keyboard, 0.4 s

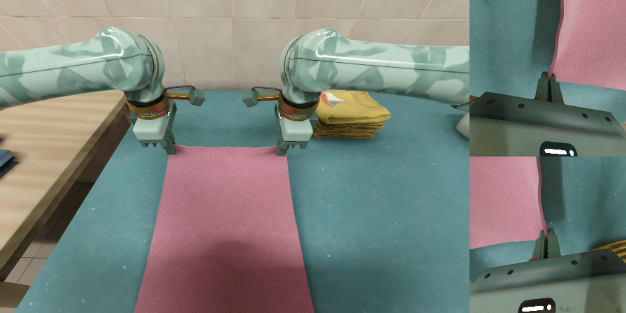R 111 320 303, -1 99 10, 0 -10 99, 3. L -153 319 306, 0 99 11, 0 11 -99, 3. Base. Head 0 49. Camera 399, 0 75 66, 100 0 0

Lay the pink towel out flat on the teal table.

R> d1 f10 w34 z2 L> f9 w35
